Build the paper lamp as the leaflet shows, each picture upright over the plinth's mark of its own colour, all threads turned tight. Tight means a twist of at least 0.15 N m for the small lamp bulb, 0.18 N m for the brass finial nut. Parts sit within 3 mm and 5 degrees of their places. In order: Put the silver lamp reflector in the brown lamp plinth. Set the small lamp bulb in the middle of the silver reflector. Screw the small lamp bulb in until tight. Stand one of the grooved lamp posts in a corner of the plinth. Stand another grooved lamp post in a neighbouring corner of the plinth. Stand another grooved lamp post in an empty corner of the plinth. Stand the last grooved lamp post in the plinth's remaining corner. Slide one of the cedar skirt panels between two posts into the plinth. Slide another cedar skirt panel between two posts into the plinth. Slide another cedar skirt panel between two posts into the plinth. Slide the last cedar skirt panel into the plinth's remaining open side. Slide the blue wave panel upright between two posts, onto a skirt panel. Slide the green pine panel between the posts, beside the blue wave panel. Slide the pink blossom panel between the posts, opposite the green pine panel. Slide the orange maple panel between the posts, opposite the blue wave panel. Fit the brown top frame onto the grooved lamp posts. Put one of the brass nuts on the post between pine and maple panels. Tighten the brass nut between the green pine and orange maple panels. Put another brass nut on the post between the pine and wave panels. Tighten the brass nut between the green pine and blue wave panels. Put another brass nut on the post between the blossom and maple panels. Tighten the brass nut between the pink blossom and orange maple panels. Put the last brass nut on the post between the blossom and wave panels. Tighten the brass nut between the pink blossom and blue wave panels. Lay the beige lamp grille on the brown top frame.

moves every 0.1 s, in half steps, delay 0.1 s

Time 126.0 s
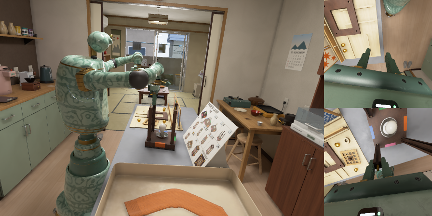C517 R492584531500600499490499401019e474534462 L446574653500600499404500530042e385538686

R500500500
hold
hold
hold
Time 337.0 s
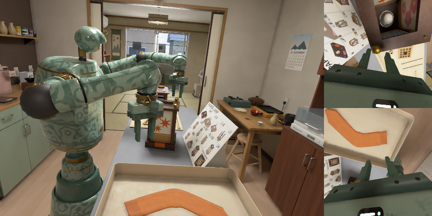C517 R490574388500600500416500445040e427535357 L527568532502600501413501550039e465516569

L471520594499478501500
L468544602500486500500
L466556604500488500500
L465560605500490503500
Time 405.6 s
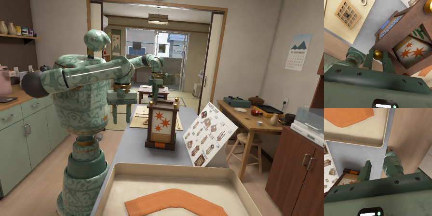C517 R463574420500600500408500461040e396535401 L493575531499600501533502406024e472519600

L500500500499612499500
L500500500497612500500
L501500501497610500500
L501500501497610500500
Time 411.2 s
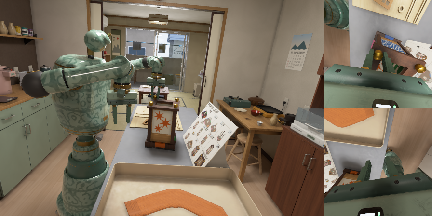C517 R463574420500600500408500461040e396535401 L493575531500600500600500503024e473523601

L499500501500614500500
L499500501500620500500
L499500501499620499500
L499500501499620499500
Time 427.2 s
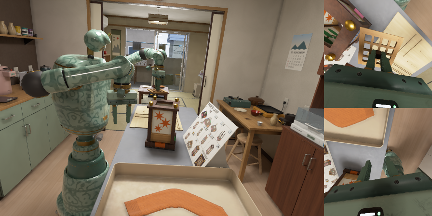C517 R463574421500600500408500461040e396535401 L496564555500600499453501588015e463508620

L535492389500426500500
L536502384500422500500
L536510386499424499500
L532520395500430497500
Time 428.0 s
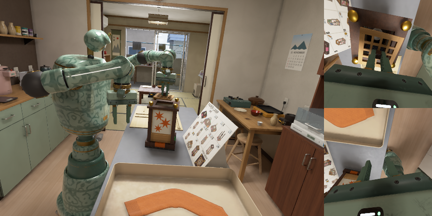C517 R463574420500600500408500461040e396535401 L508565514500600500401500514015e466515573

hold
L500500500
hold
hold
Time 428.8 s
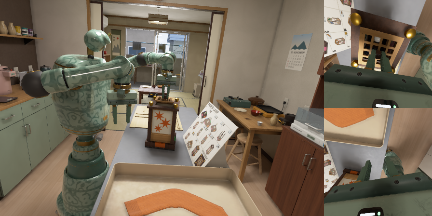C517 R463574420500600500408500461040e396535401 L509567512501600500400501509015e466517571

L498510504501500499500
L497510503
L499510501
L499510501
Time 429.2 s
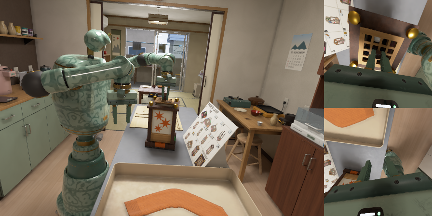C517 R463574420500600500408500461040e396535401 L509570513501600501400501509015e467517572

L499510501
L499508501
L500508500
L500510500
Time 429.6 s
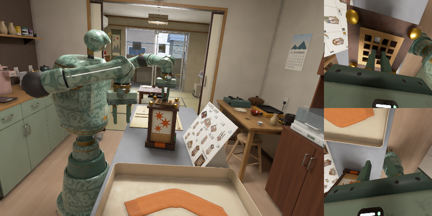C517 R463574420500600500408500461040e396535401 L509572513501600501400501510015e468518573

L497512500
L499510501
L499508501
L499498501
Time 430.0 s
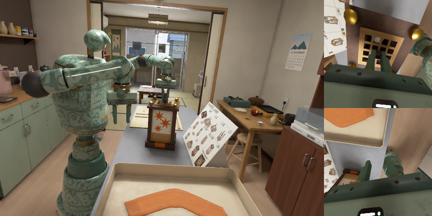C517 R463574420500600500408500461040e396535401 L509574513501600501400501510015e468519573

hold
hold
hold
hold
hold
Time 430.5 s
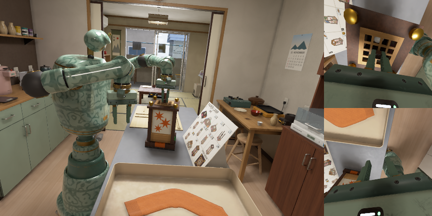C517 R463574420500600500408500461040e396535401 L509574513501600501400501509015e468519573

L500500500500500500519
hold
hold
hold
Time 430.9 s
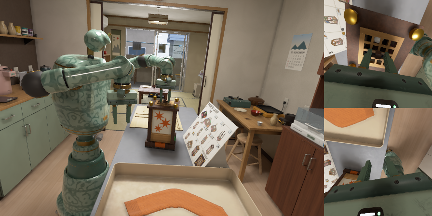C517 R463574420500600500408500461040e396535401 L509574513501600501400501510034e468519573

hold
L499496501
L499490501
L499474501
L498460504
L494448520
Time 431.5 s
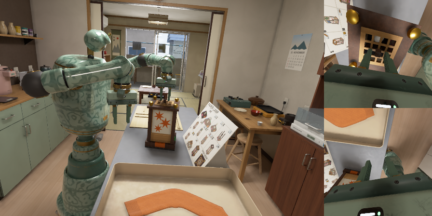C517 R463574420500600500408500461040e396535401 L509570513501600501400501510034e467518573

L486446541
L478456570
L472468593
L469476607
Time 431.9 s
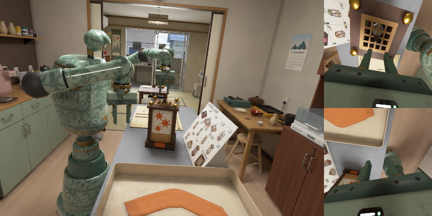C517 R463574420500600500408500461040e396535401 L506561523502600501400502510034e467511582

L467478608501500501500
L468480605
L471482597
L477486577
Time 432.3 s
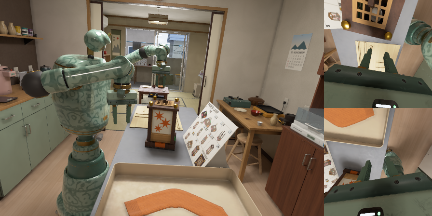C517 R463574420500600500408500461040e396535401 L500557544502600501400502510034e465505606

L485490551
L491496525
hold
hold
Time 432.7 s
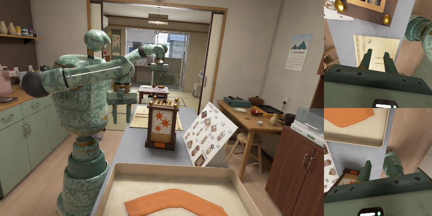C517 R463574420500600500408500461040e396535401 L497555554502600501400502509034e462504617

hold
hold
hold
hold
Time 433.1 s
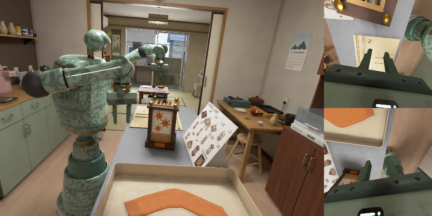C517 R463574420500600500408500461040e396535401 L497555554501600501400501509034e462504617

hold
hold
hold
hold
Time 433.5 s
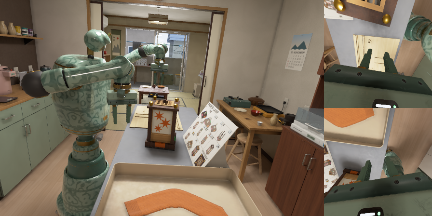C517 R463574420500600500408500461040e396535401 L497555554501600501400501509034e462504617

done
